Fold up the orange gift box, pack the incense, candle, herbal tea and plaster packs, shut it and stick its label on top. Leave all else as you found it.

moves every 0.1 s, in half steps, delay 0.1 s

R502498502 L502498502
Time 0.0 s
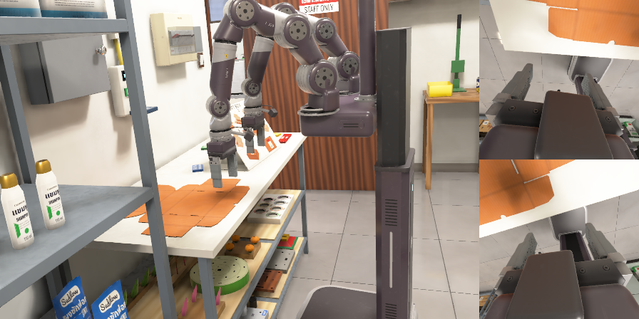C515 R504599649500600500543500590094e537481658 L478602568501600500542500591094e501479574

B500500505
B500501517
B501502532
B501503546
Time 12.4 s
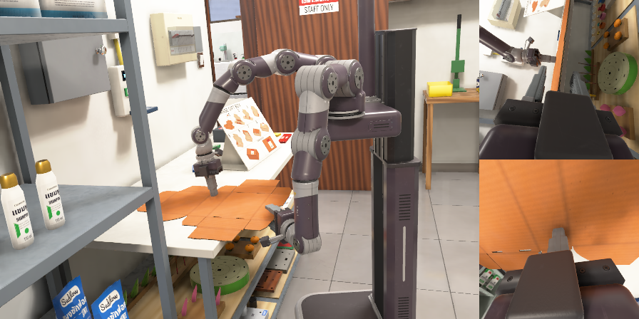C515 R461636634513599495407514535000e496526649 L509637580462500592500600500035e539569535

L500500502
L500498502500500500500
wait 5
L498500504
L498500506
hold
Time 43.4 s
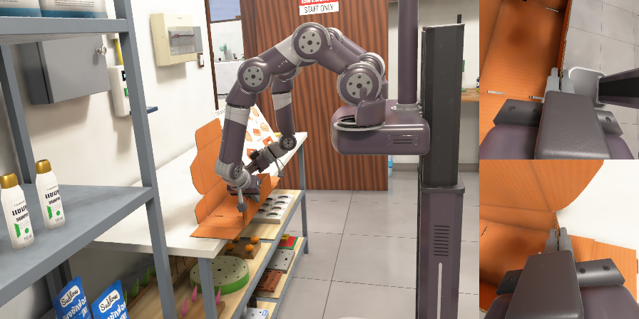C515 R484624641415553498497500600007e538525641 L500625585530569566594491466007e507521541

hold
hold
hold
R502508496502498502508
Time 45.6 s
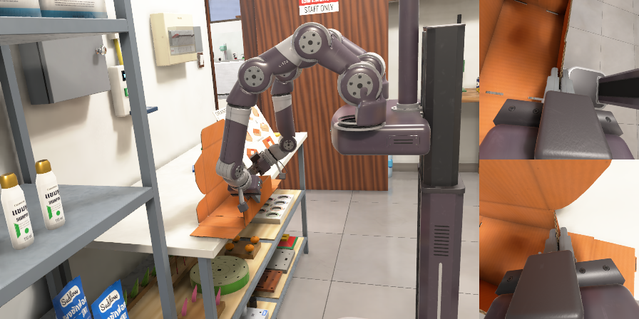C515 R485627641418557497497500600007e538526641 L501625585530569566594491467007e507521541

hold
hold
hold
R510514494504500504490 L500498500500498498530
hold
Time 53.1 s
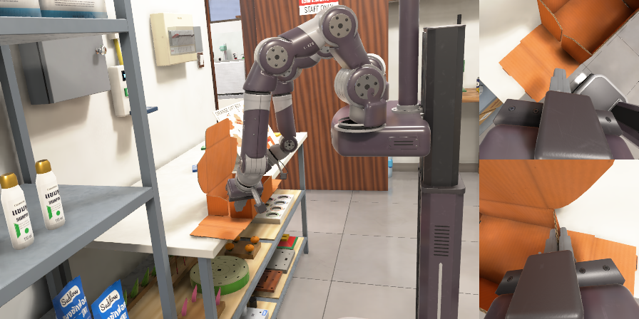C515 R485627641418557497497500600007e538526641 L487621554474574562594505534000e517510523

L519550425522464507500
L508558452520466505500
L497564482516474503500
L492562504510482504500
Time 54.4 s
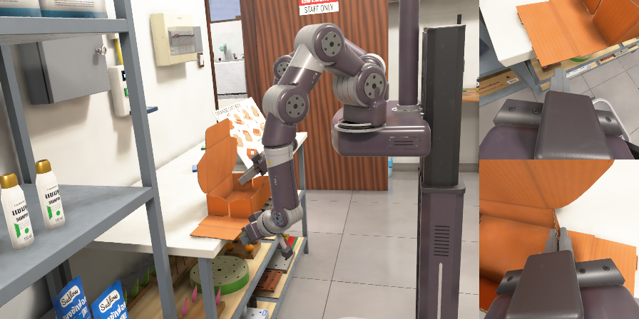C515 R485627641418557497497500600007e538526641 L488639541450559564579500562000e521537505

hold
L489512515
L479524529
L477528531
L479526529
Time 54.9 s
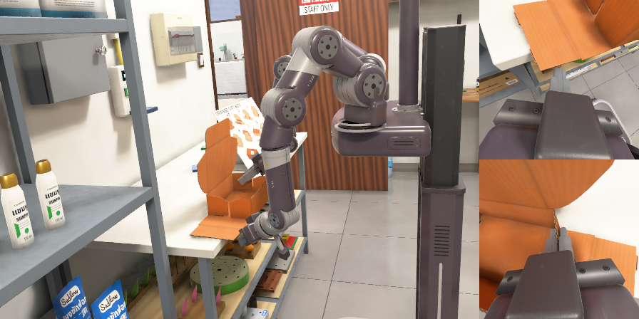C515 R485627641418557497497500600007e538526641 L486642544450558564579500562000e519540508

L481522527
L485516523
L491490512
L498462504500498500500
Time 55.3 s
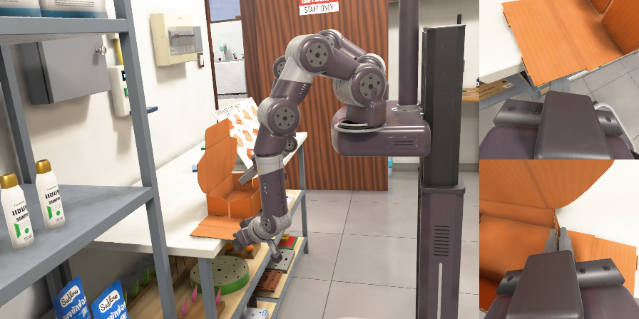C515 R485627641418557497497500600007e538526641 L482647549450559564579500562000e517545514

L502446502500496500500
L502438502
L502432502500498500500
L502424504502496500500
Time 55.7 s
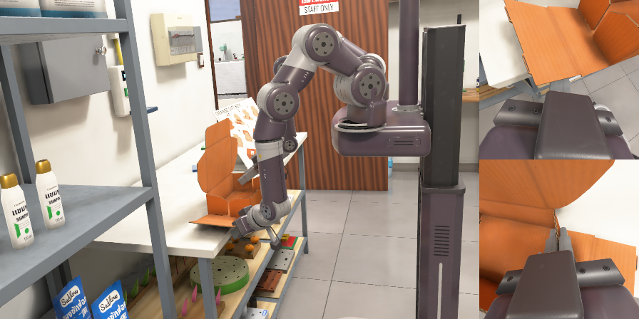C515 R486628641417556497497501600007e538526641 L481637550449559562577500563000e517534515

L505420516502494500500
L507420528500492500500
L510426542498488498500
L510432552496486496500
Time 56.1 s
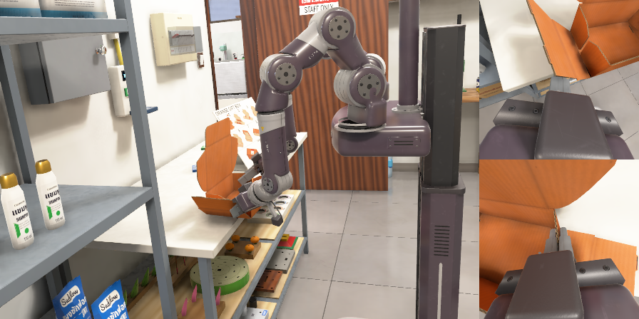C515 R486628641418557498498501600007e538526641 L483620553446560559574500567000e521517519

L503442558496484494500
L491452560496480492500
L475464559494476490500
L460474554494476490500
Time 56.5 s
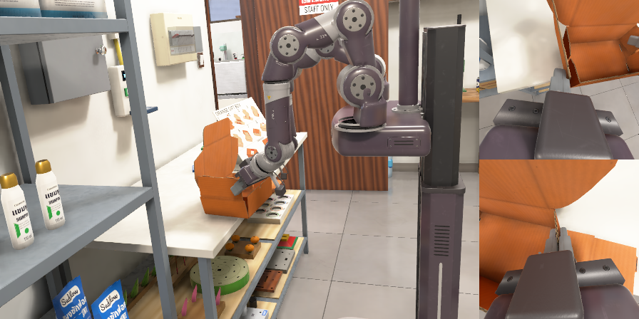C515 R486628642418557499500501600007e538526641 L484608564442565549564500577000e528503534

L456480546496478492500
L458484540496482492500
L471490525498490494500
L492496510
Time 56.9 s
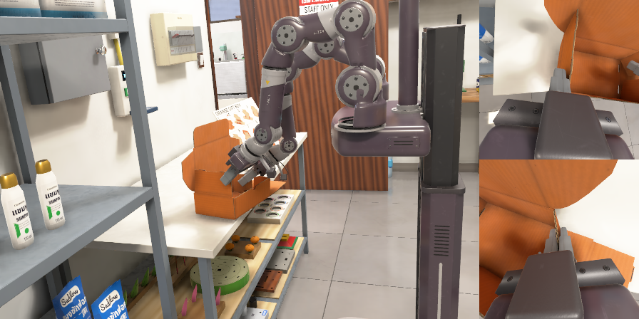C515 R486629641418557500500501600007e537527640 L475604574439571536551500586000e531498544

hold
hold
hold
hold
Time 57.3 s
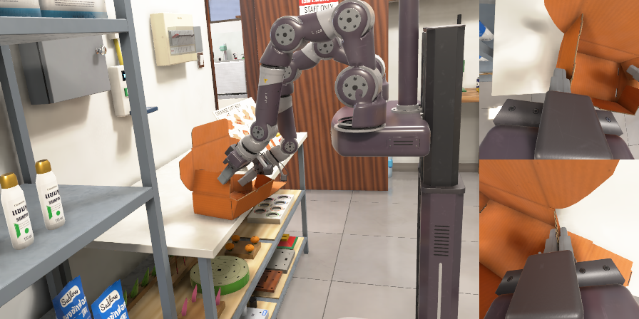C515 R486629641417556499498499600007e538527641 L474604575440572534550500587000e531497545

L501490486
L503482470
L504480462
L506478462500498500540
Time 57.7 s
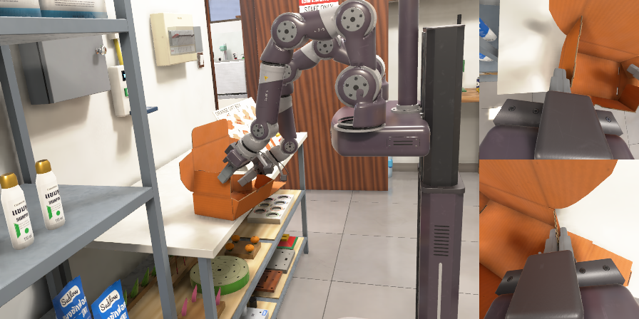C515 R485629641417556498497499600007e538527641 L474601571440572535550500587000e531495542

L516474465500500500540
L525472475498504500539
L527480487490516502500
L526490499484534507500
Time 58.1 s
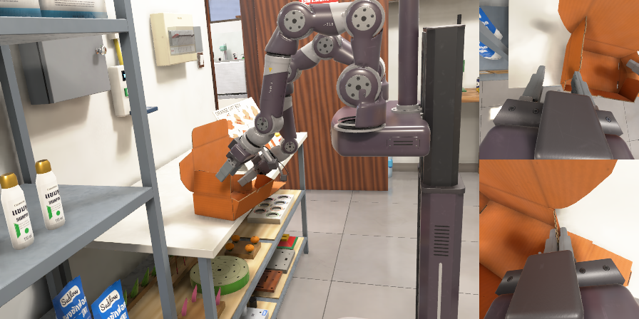C515 R485629641417556498497499600007e538528641 L478596564440572536552501585052e535490537

L529504513480552509500
L535518526478562507500
L540528538478568507500
L540536546478574509500
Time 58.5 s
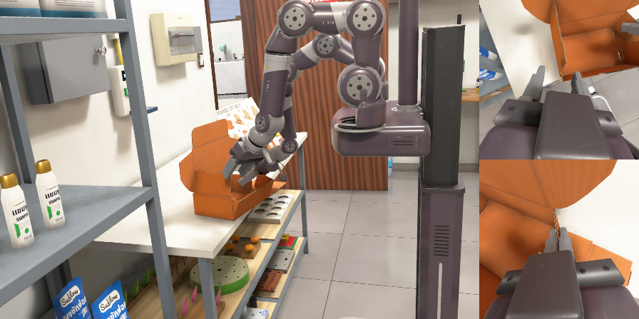C515 R485629641417556498497499600007e538528641 L485598568453575546581516556052e534489536

L540538548480578511500
L538536544484578511500e449522522
R502504498 L538536542487580513500e451524524
L536538542487580515500e463530528
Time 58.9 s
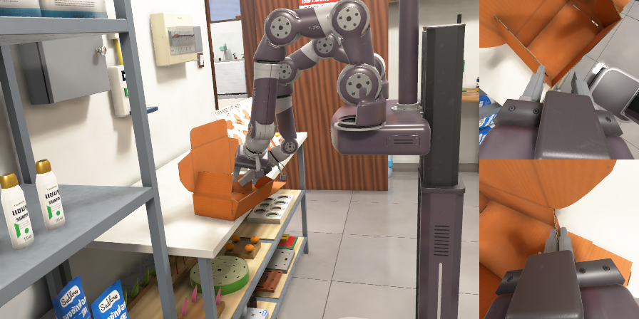C515 R486629641417556498497499600007e537528641 L493606578477579556596528499052e526493539

L534532537489572517500e475528527
L527522529493560514500
L517512515496534508500
hold
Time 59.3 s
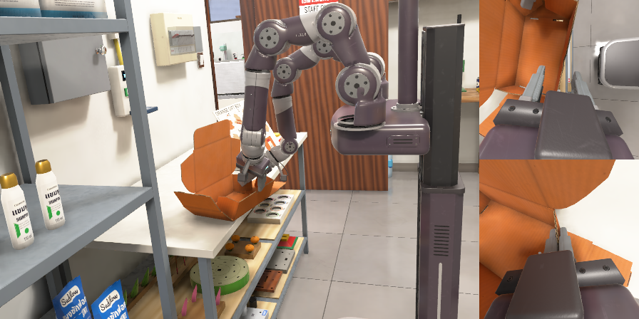C515 R485629641417556498497498600007e537528641 L499613585497582557580536452052e520498545

hold
L500498500500500498500
hold
hold
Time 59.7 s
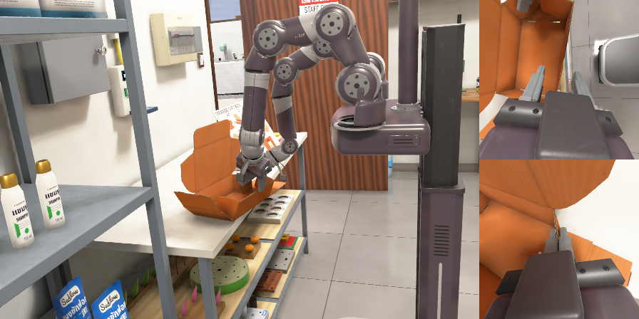C515 R485629641417556498497498600007e537528641 L499613585498582557579536450052e519499545

hold
hold
L504498498
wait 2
L502498500
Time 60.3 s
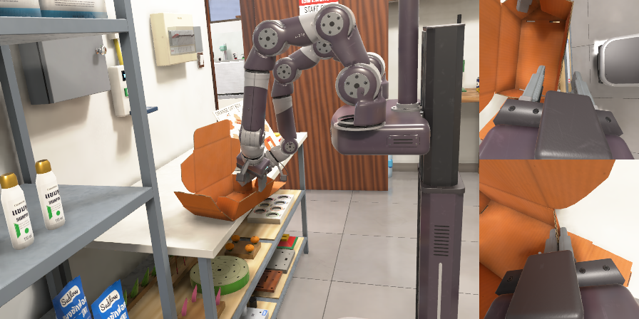C515 R485629641417556498497498600007e537528641 L500613585498582557579536450052e519499545

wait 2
L500516510502500502500
L501532520
L503538526500500502500
L503540528500500504500
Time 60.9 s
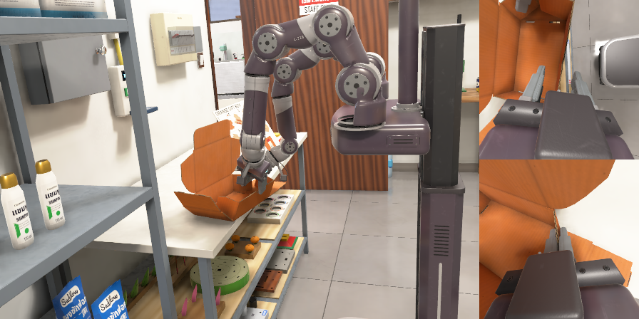C515 R485629641417556498497498600007e537528641 L500616587498582557579537450052e519502547

L503536524502498504500
L503530520
L503518512
hold
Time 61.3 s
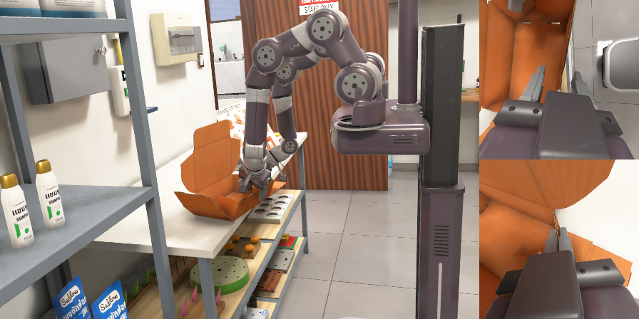C515 R485629641417556498497498600007e537528641 L500624593496581558578538451052e518510551

hold
L502498498500500500460
L502498500500500500460
L502498500500500500460
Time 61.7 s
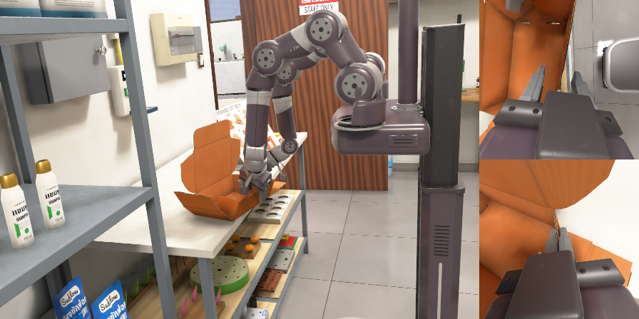C515 R485629641417556498497498600007e537528641 L500625593496581558578538451052e518511552

hold
hold
hold
L500498500
L496498502496500494500
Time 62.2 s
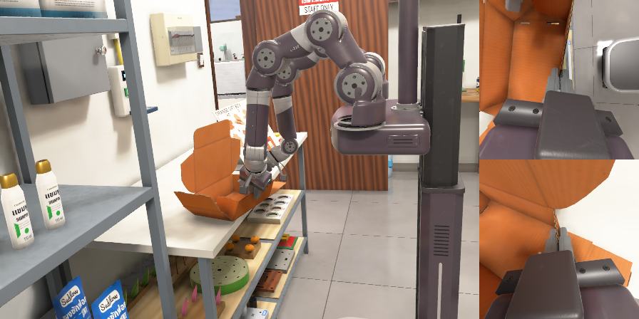C515 R485629641417556498497498600007e537528641 L500625593496582558578538451006e518511552

R502504498500500498500 L492496504491500486500
R504506498500498492500 L490496508487500479500
R506508498499498482500 L488496509483500473500
R508510498501500476500 L488498511483500471500
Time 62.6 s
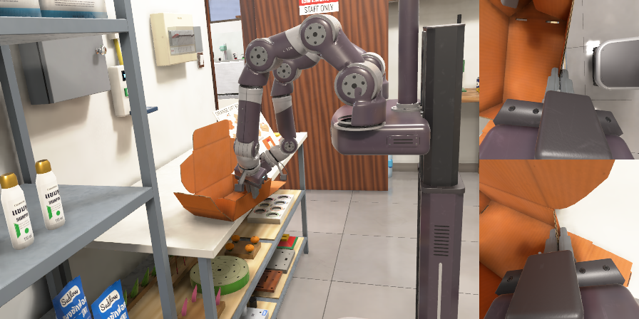C515 R485629641418557498497498600007e537527641 L499625594505585553582527449006e514509554

R508512498501500474500 L488500511483500473500
R508510498501500472500 L488500509485500477500
R508510496501500474500 L490500506487500483500
R508508496501500482500 L494500502494500490500
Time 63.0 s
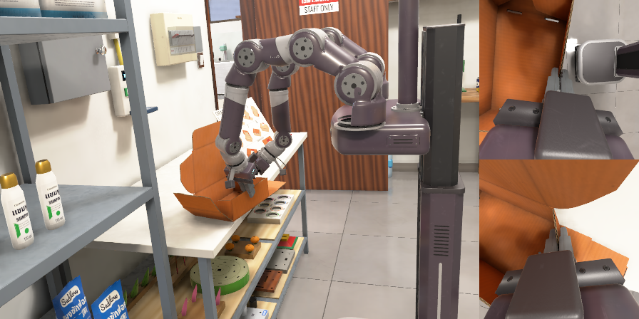C515 R486630641429570499497499600007e536521639 L496625596525588540585500447006e506510559

L498498502
R506504496
hold
hold
R504504496 L506500504500496500500
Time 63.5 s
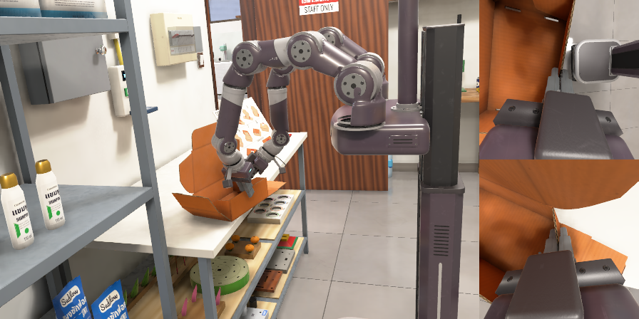C515 R486630641431573500498498600007e536520638 L495625596527588539585497447006e505510560

R502504496 L508500506500494500500
R500504496 L510500510500492500500
R498504496500500496500 L513498511500488500500
R496504494 L513498511500488500500
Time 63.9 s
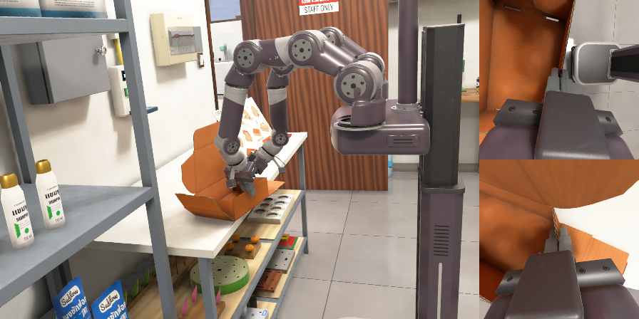C515 R486630641431573500498499600007e536520638 L497625597525588540588497452006e506510561

R496504492500500496500 L512500509502488500500
R498504492 L512500509502488502500
R500504492500500496500 L512498509500488500500
R500504492 L512498509500488500500
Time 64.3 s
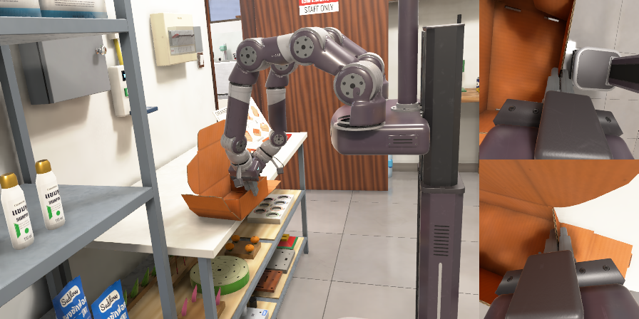C515 R484630641431573501500499600007e535520637 L500625599521588542592497460006e508509562

R498504492502500496500 L511500512500490500500
L508500510500492500500
R502504492500498496500 L506498506502494500500
R504502494500498496500 L504498504502496500500
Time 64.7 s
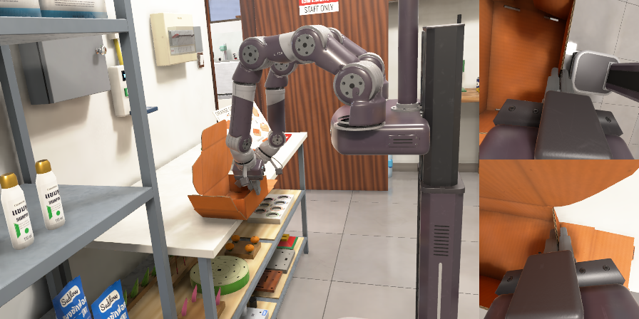C515 R483630641431573502501499600007e535520636 L502625600518588543594497467006e510508563

R504502494
hold
hold
R504504494500498500508
R502506494500498504500
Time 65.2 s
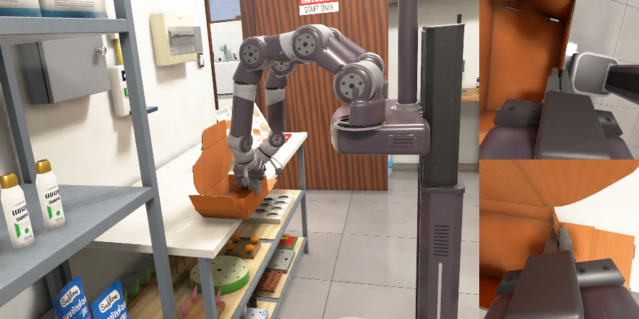C515 R483630640432573502502499600007e535520636 L502625600518588544595496468006e510508563

R502508494500498506500
R502510496500498508500
R502512496500498508500
R502514496500498508500
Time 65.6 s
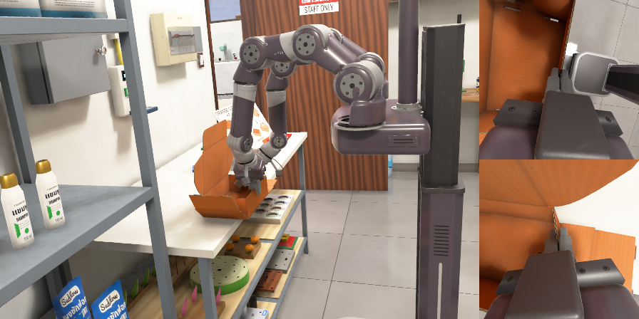C515 R482630640428569502502499600008e535522636 L502625600518588544595497468006e510508563

hold
hold
R504514496502498502490 L500500502500500500540
L500498502500500500540
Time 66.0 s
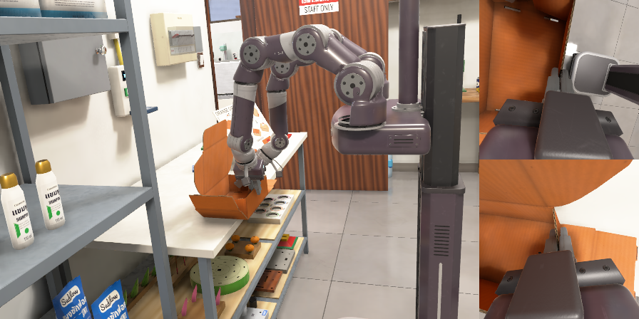C515 R482630640426568501502500600007e535523637 L502625600518588544595497468006e510508563

L500498502500500500536
hold
L500494496
L497466482
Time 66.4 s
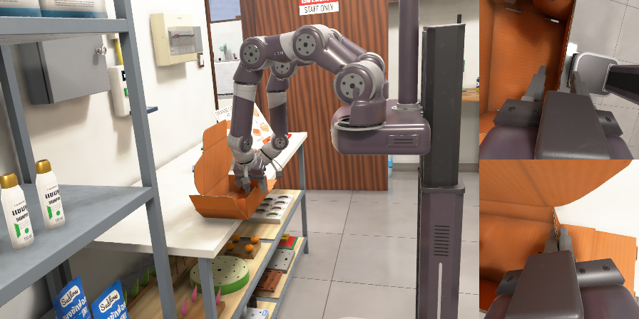C515 R482630640426568501501499600007e535523637 L502625601518588544595497468048e510508563

L496436464
L505428442
L517436427502498500500
L520454419508480502500
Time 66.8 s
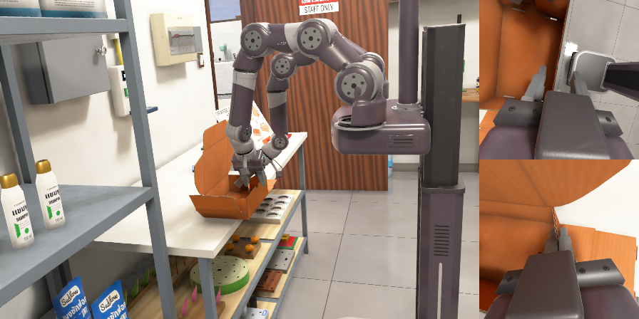C515 R482630640426568501501499600007e535523637 L502614593517588544595497469048e512497557

L516472413516464503500
L500486400520454505500
L481498389522450505500
L473502387522450505500
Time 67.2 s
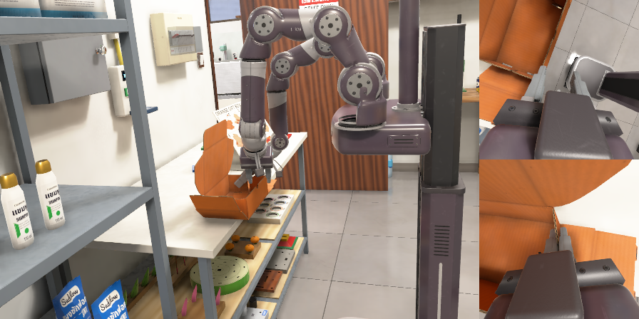C515 R482630640426568501501499600007e535523637 L504606574502583556600503492048e516491538

L469504389522450505460
L465508389522448505460
L465512391520448505460
L464522419520448507489
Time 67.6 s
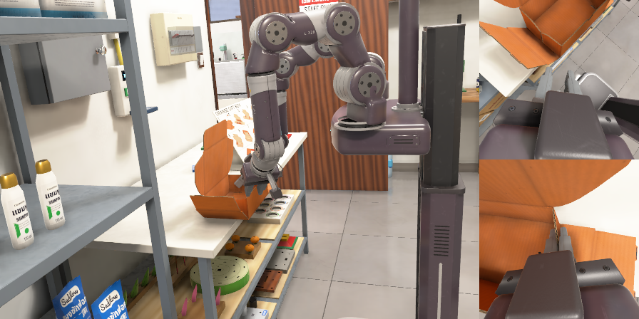C515 R482630640426568501501499600007e535523637 L497607550476571566595504531011e516497512

L462536454520450507500
L466550492516462505500
L471554517508476504500
L485534517502488502500e493542522
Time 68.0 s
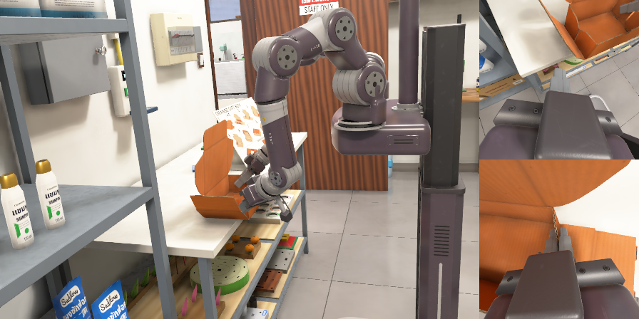C515 R482630640426568501501499600007e535523637 L489615538451560563579501561000e516511500

L496510506
hold
hold
hold
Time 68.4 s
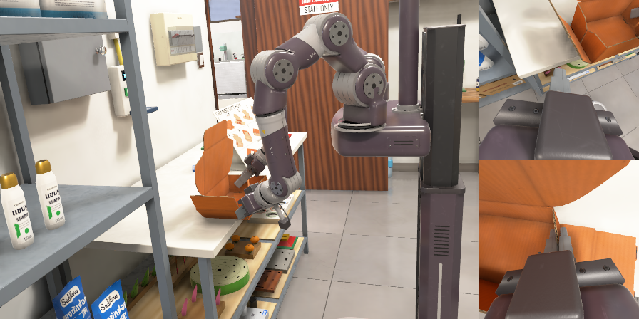C515 R482630640426568501501499600007e535523637 L487619540447558561576501565000e515516503

hold
L500500502
hold
L500500502
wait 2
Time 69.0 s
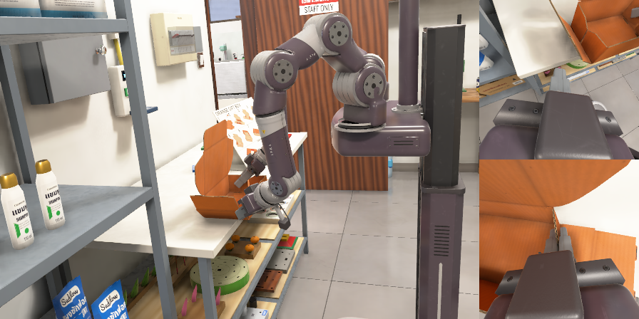C515 R482630640426568501501499600007e535523637 L487619541447559561576501565000e515517504

L489510517
R504516498 L480520535502498500500
R504518498 L474522543
L476516545500498500500
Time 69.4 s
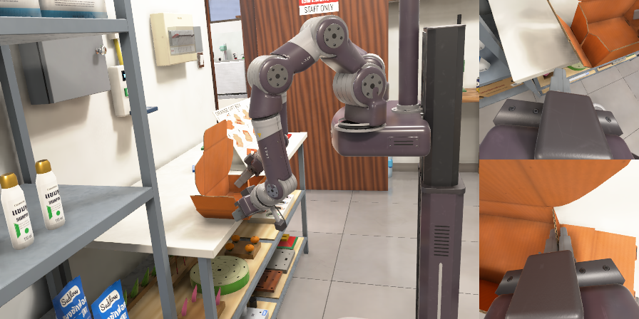C515 R482630640426568501501499600007e535523637 L483623545447558561575500566000e513519507

L488482547498494500500
L500446546496488498500
L510434550496486496500
L510438556496484494500
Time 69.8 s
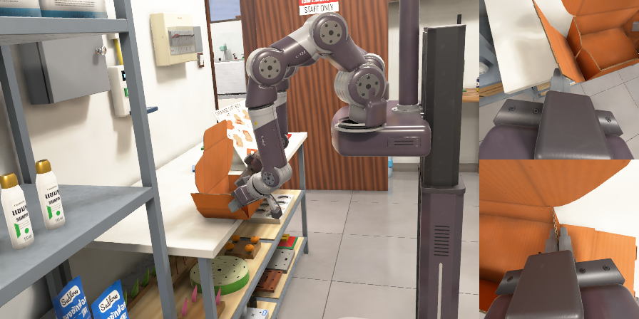C515 R482630640426568501501499600007e535523637 L482617555444560557571500570000e512515520

L499450558496482494500
L485460559494480492500
L471472563494480490500
L459484566494482490500
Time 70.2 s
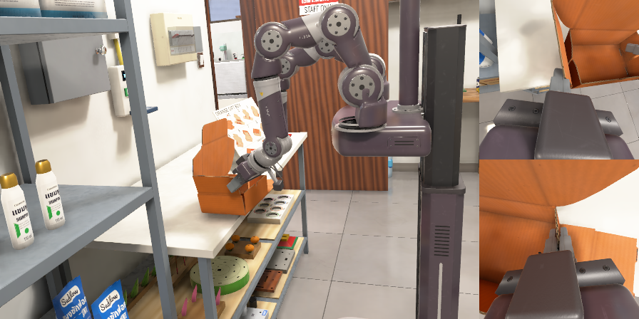C515 R482630641426567501502501600008e535523638 L481607563439565546560500580000e518500536

L455494562494484490500
R501520480504490502500 L455500560492486490500
R496502500498498500500 L502504500500502500510
L518510489502512504505
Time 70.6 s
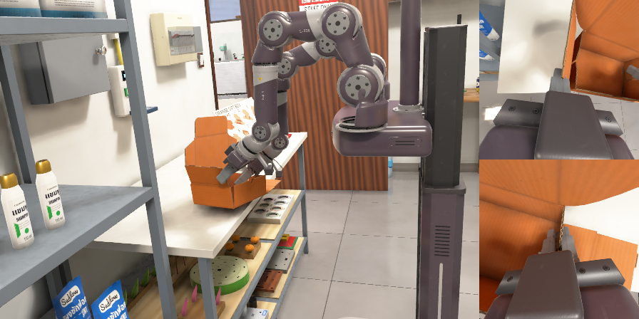C515 R483630644427568506508500600014e535523637 L474601571437569535547499588000e522494546

R496502492
hold
hold
R504502490504492502500 L496508494500510502500
